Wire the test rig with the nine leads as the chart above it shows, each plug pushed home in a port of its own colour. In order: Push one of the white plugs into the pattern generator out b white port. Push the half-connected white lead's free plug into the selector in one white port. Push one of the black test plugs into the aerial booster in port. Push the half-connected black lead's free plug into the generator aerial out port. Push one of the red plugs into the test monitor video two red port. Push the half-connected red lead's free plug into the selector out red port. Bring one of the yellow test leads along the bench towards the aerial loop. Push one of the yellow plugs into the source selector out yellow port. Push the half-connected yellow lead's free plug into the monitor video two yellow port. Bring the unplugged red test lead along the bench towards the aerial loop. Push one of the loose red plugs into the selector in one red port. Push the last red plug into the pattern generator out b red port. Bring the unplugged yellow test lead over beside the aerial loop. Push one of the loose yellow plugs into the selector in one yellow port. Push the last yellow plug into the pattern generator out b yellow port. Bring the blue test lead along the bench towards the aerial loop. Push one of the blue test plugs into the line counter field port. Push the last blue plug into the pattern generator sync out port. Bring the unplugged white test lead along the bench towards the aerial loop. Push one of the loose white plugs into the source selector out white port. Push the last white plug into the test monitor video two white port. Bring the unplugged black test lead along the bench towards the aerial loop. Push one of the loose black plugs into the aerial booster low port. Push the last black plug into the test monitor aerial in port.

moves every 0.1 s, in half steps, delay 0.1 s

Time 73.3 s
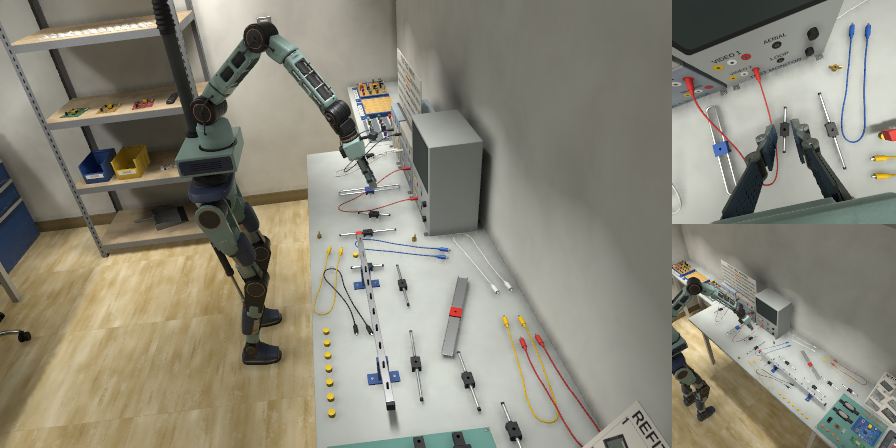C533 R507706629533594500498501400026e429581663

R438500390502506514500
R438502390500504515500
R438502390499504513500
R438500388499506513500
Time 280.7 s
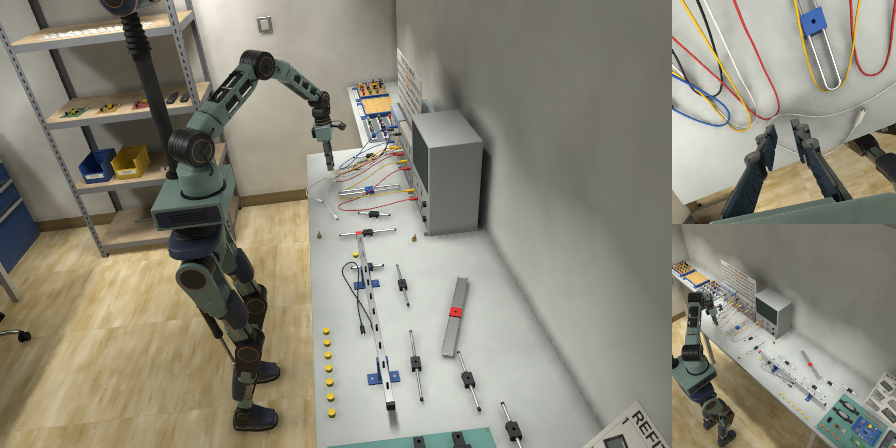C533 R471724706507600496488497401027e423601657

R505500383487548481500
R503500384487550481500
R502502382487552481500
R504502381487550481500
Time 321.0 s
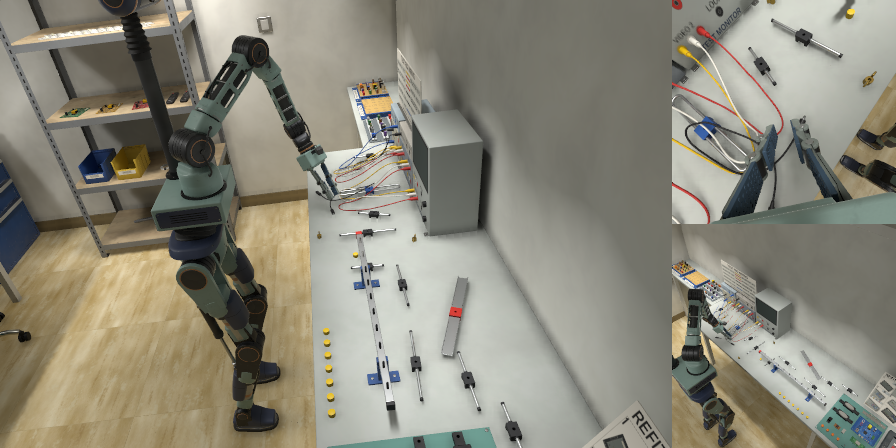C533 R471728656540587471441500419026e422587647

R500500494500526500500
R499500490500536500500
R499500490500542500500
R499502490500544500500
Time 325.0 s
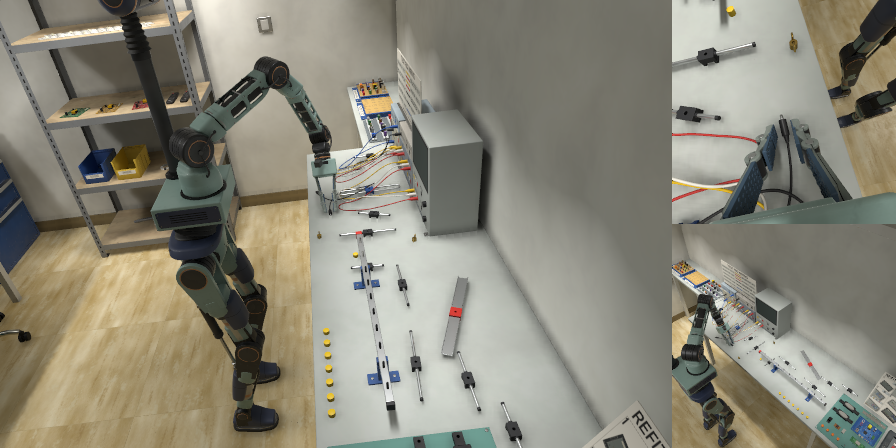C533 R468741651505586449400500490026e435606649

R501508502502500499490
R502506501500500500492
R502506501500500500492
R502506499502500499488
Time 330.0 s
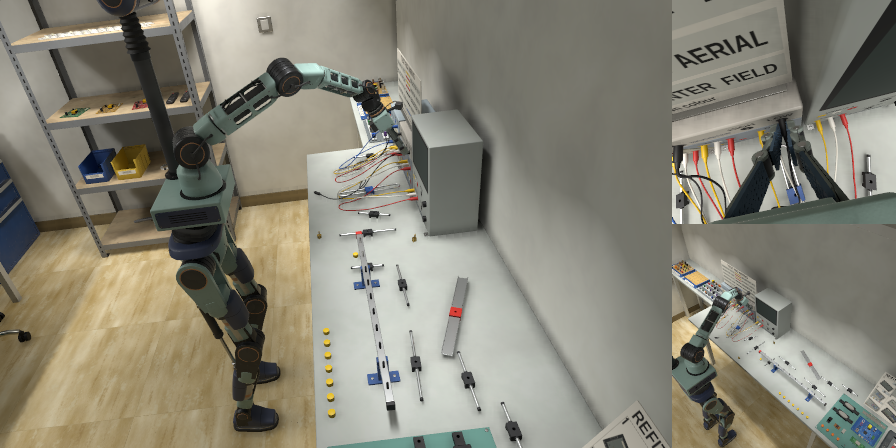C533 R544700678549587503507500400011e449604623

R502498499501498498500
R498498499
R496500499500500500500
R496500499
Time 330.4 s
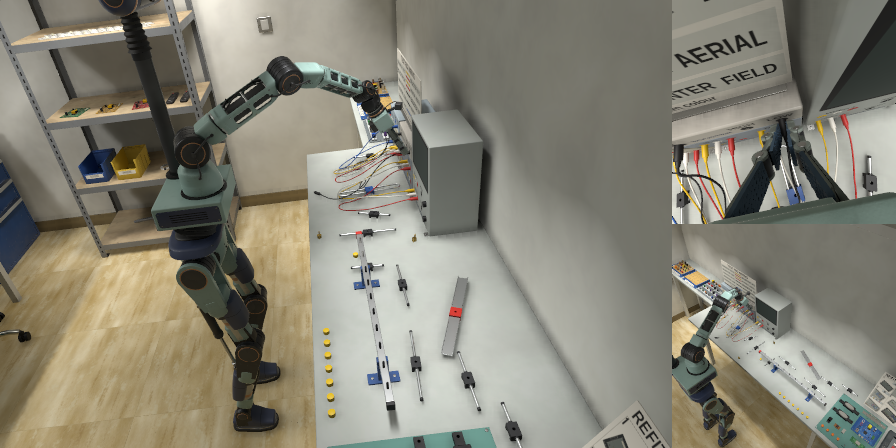C533 R543700678549587504507500400011e449602623

hold
hold
R494500500499500502510
R494500500499500502508
hold
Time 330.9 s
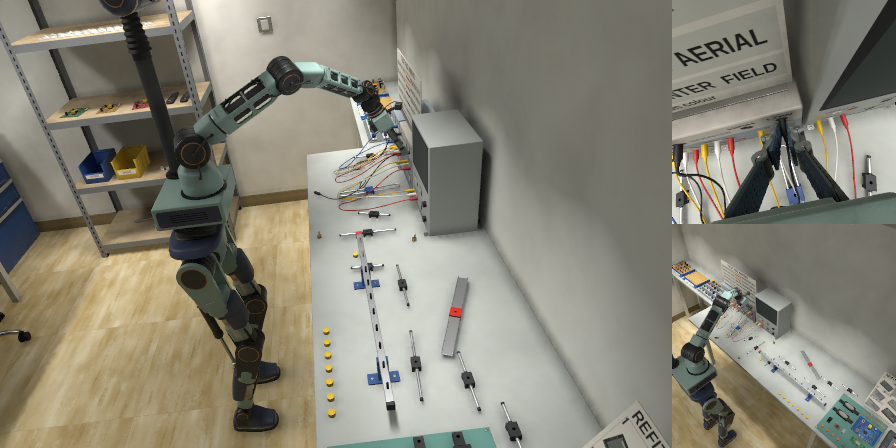C533 R543700678549587504508500400015e449602623

R500498500
R494492500
R479478497
R460462498500498500507
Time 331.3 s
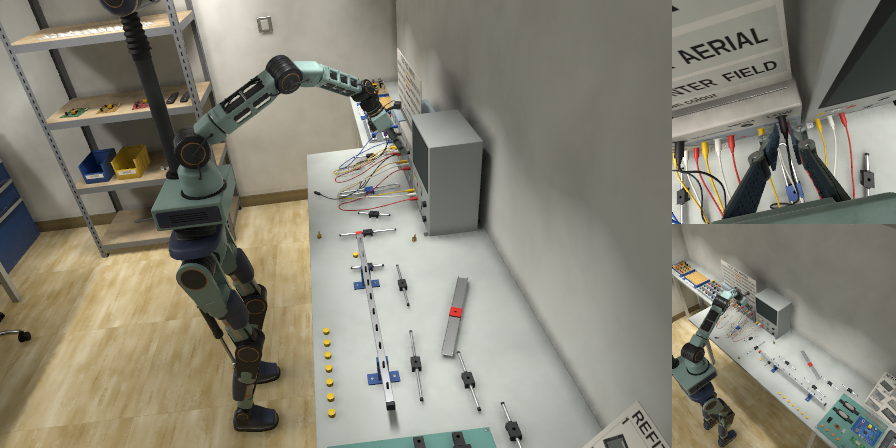C533 R542699678548587503508500400019e448601623

R446452500500494500500
R433458503501480498500
R417478507503462497500e463432452
R409494509505450495500
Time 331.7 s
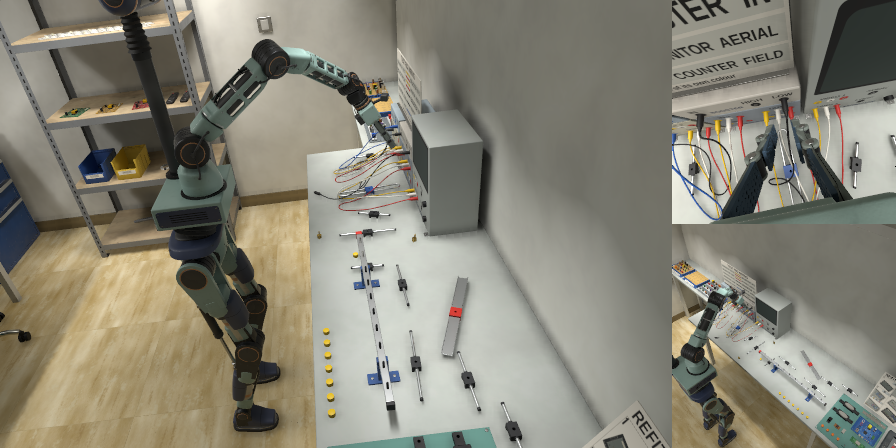C533 R529690678549586510519500402026e441588619

R410500513506444490500
R419502515507452488500
R442502509506468490500
R458502507504476493500
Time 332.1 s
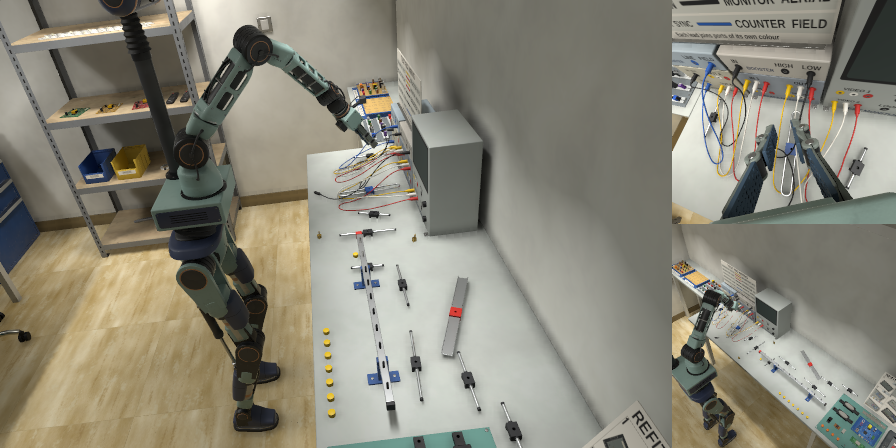C533 R511690680549581531552502415026e431575611

R464506505502478493500
R462506506503480495500
R456504507502478493500
R440502507505466486500
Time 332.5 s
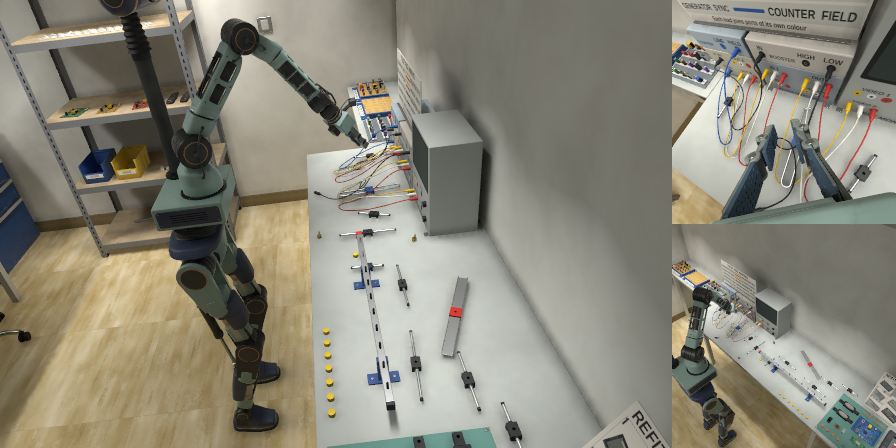C533 R502690681547578542566501425026e421570620

R420498510507454478500
R407496510504448474500
R408498512500448475500e475490508
R408502512497448480500e480492503
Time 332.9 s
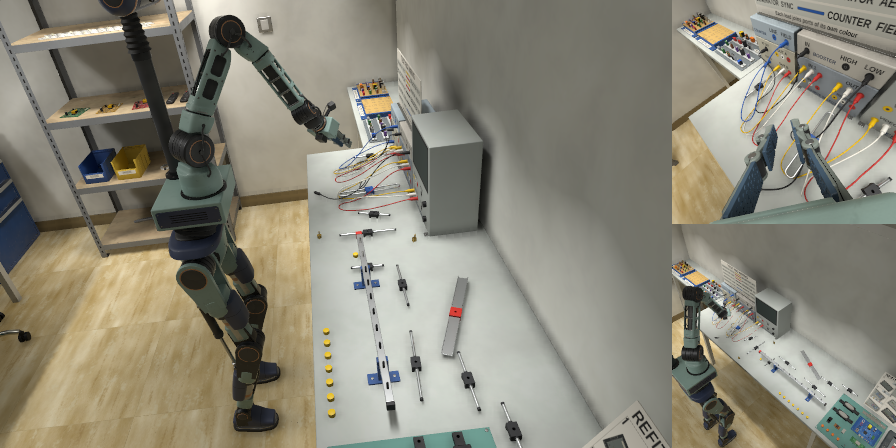C533 R485689683542569559586490451026e411567628

R406504512492448484500e484490496
R414510510486448487500e490492492
R424520509483446492500e499498498
R442540507481446497500
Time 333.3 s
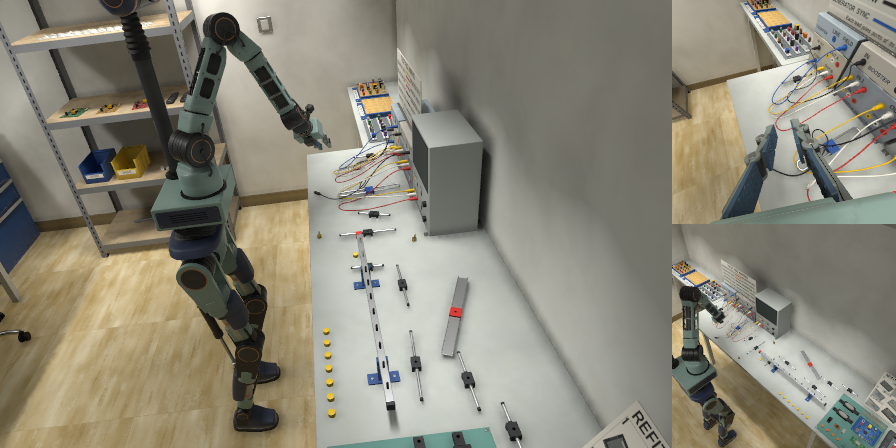C533 R465691685525569568596477488026e407565628

R458556505478446502500
R476572502475448507500
R490580501475450508500
R495588497476448510500e553576563
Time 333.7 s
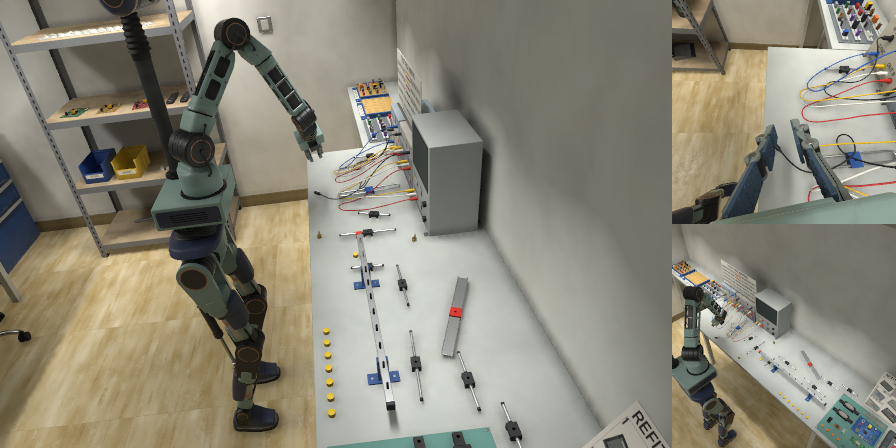C533 R457703686498580560593480530026e413570632

R499588496478450512500e550586566
R498578499482456511500
R497566497486462510500
R499550496489472507500
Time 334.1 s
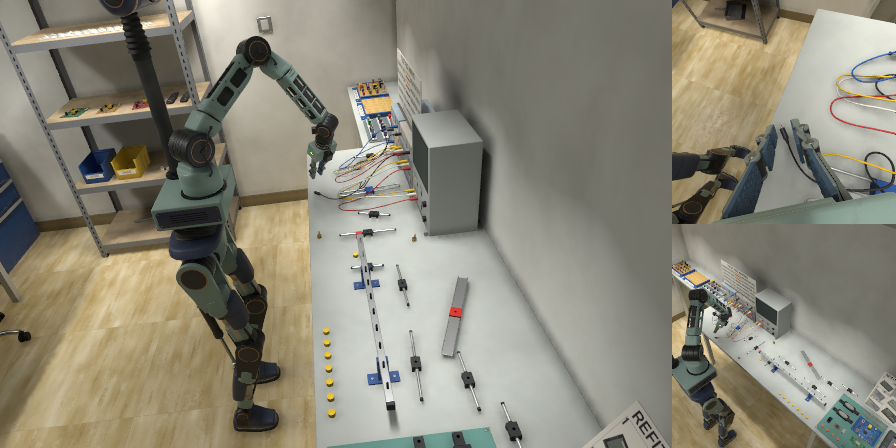C533 R457721686472586542577495563026e424588646

R499534498495480505500
R498518501499490502500
hold
hold
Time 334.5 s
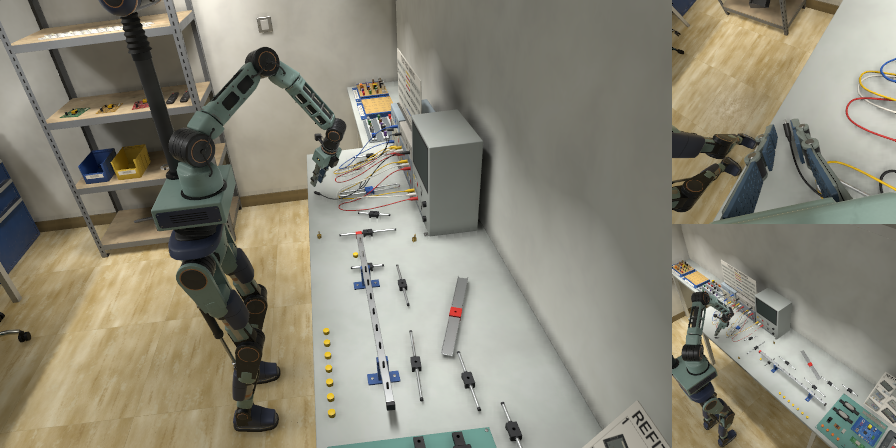C533 R456728685463587534569500573026e428598650

hold
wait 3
R502498499
hold
hold
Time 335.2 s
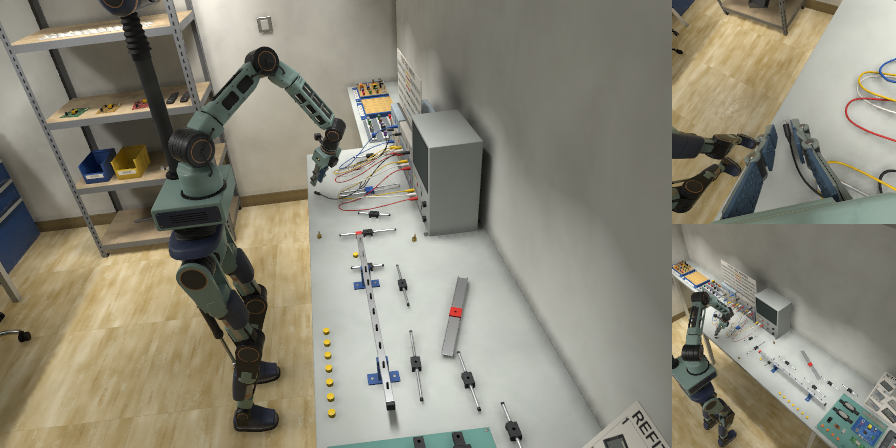C533 R456728685464587535569500572026e428598650

hold
R501520502
R499540502
R498552501
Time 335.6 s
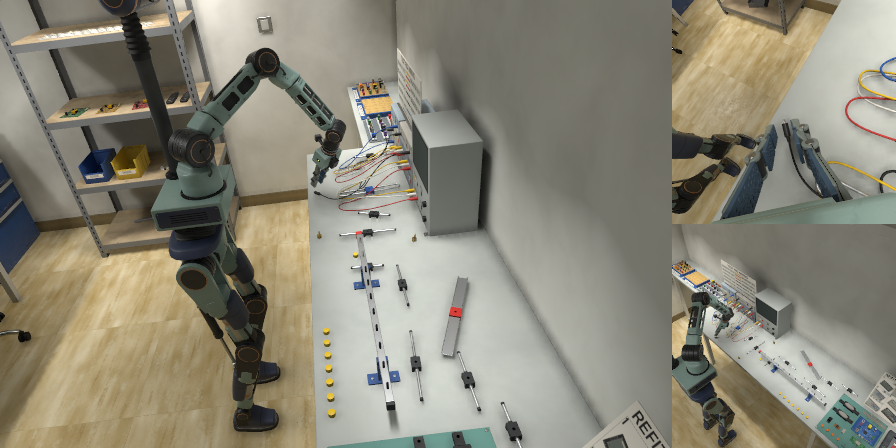C533 R457730686464587535569500572026e429599650

R498552501
R498544501
R500532500
R499516498
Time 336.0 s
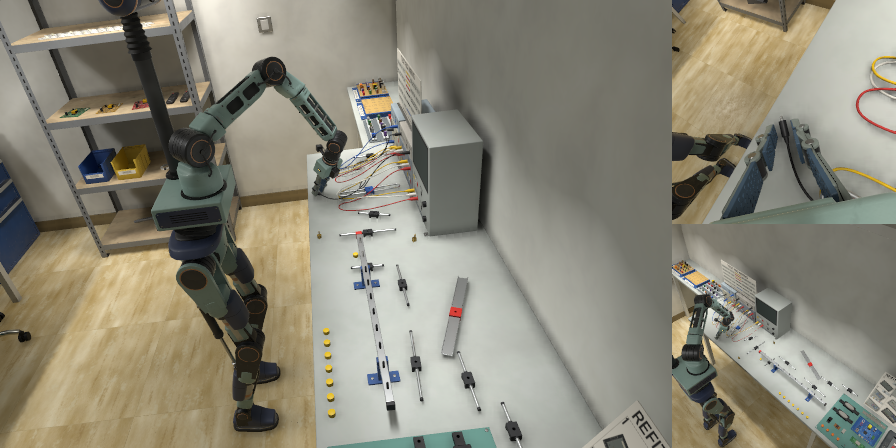C533 R456740686464587535569500572026e432607652

R499510498498500499490
R500510500498500499474
hold
R500508500500500500500
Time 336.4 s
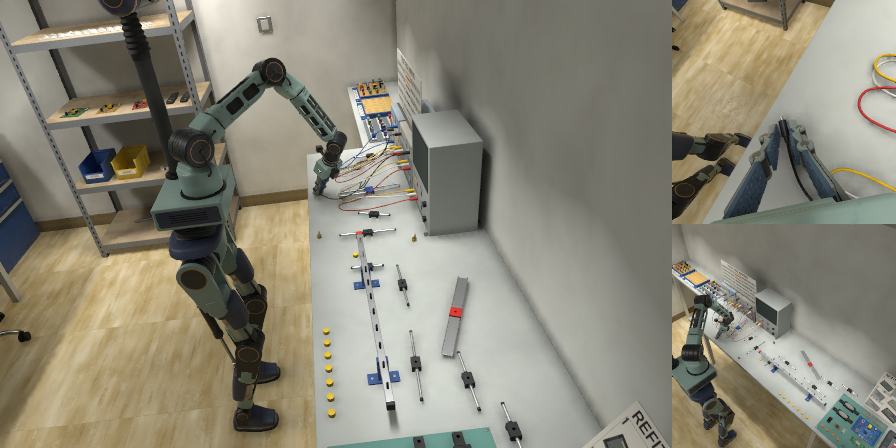C533 R456741686464587534569500572012e432608653

hold
hold
hold
hold
R507488494
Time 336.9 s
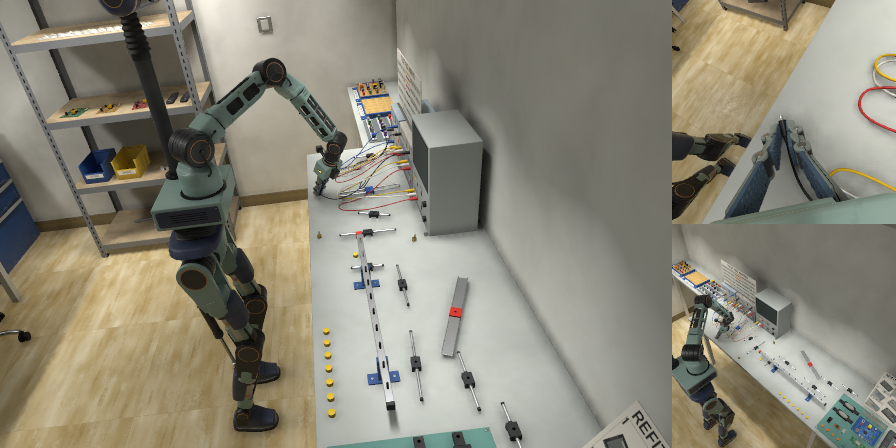C533 R456741686464587534569500573011e433608653

R514466490
R517434487500506500500
R521412486500516500500
R523398494500530500500
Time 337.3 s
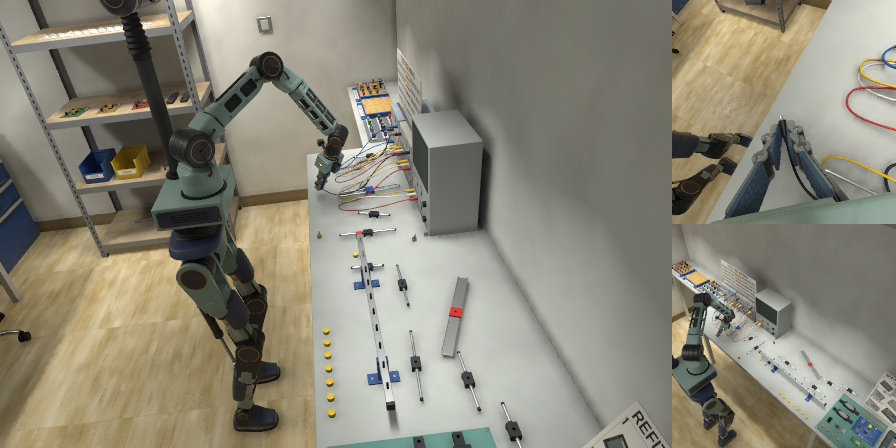C533 R459731684465587535572500570011e431602650

R525392500500544500500
R530392494498552501500
R533400483501554502500
R539412469501554502500
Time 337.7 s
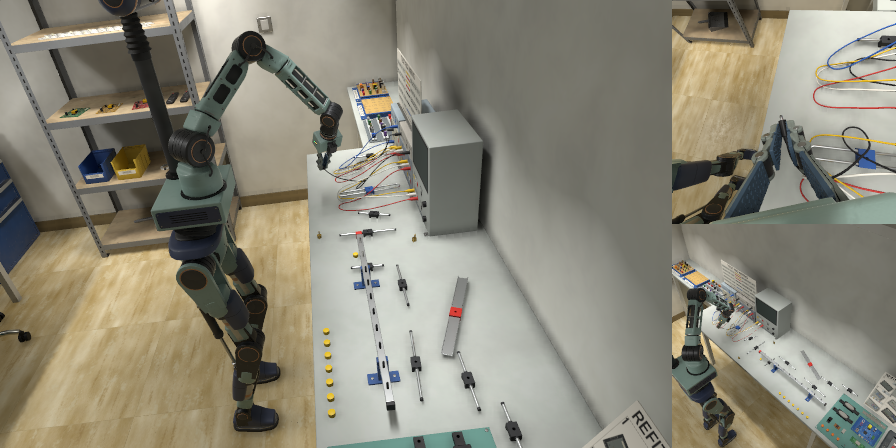C533 R465707682480587545591500542011e421584643

R546416455500556500500
R549424444498554501500
R553428435500554500500
R557438432500554500500
